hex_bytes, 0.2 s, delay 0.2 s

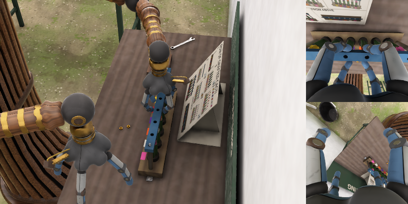R -195 948 644, 0 100 0, 17 0 99, 195, tips 0 -110 179, 109 0 179, 0 109 179, -109 0 179. L 6 1145 1131, 0 100 1, 59 1 -81, 58, tips 0 39 178, 38 2 178, -2 -38 178, -39 -2 178. Base. Camera 1328, -1 71 71, 100 2 0

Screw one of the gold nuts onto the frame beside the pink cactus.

8008008008008008000008008008008008008008008008008008008007FF7FD7BA800800800AFC800800800800800800800800800800800800800800800
